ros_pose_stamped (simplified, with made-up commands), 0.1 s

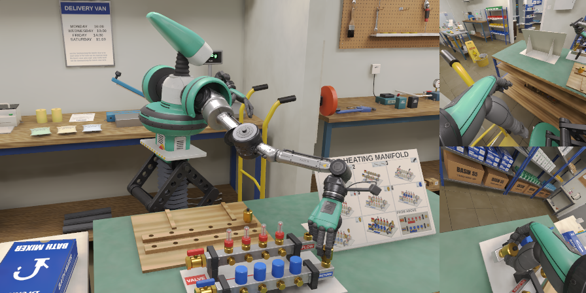R 12 -878 109, 0 0 -100, -91 -41 0, 24, tips 16 27 124, 24 66 125, 6 66 125, -10 43 56, -22 41 51. L 337 21 263, -39 -37 -84, -66 75 -3, 96, tips 15 12 123, 21 -106 124, 4 -106 125, -13 -107 122, -28 -104 102. Base. Camera -765 -1533 724, 51 80 -31, 84 -54 1
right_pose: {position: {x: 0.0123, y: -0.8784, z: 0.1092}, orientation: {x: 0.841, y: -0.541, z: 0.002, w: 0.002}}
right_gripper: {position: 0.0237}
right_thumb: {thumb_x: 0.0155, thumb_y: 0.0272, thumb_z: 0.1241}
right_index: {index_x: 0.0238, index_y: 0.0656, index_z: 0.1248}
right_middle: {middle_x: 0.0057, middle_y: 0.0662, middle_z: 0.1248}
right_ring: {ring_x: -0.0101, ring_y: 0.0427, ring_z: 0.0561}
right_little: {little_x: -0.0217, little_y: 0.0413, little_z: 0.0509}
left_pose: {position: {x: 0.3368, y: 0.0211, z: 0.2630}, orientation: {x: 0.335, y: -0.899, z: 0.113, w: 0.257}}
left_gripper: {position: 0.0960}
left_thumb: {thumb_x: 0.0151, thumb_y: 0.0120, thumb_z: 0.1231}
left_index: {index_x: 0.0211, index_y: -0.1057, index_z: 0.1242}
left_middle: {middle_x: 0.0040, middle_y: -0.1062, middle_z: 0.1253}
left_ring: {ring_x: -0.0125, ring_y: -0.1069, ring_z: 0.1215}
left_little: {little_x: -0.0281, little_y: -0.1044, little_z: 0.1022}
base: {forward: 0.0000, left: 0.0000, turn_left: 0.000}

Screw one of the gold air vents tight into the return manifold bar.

right_pose: {position: {x: 0.0109, y: -0.8782, z: 0.1108}, orientation: {x: 0.852, y: -0.523, z: 0.000, w: 0.005}}
right_gripper: {position: 0.0110}
right_thumb: {thumb_x: 0.0155, thumb_y: 0.0262, thumb_z: 0.1241}
right_index: {index_x: 0.0238, index_y: 0.0666, index_z: 0.1248}
right_middle: {middle_x: 0.0057, middle_y: 0.0672, middle_z: 0.1248}
right_ring: {ring_x: -0.0102, ring_y: 0.0410, ring_z: 0.0564}
right_little: {little_x: -0.0214, little_y: 0.0413, little_z: 0.0508}
left_pose: {position: {x: 0.3358, y: 0.0218, z: 0.2633}, orientation: {x: 0.335, y: -0.899, z: 0.113, w: 0.256}}
